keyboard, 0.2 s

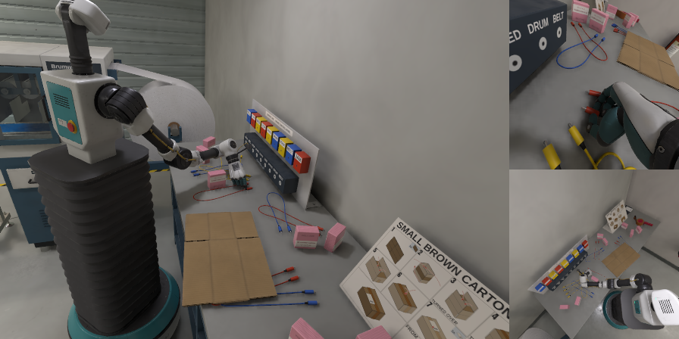R 20 769 1252, 32 95 8, 24 1 -97, 0, tips 19 36 105, 19 57 107, 6 44 65, -10 40 59, -20 38 54. Base. Camera 764, 4 47 88, 100 -9 0

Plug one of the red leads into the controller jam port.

> d1 r5 s1 k1 q2 l1
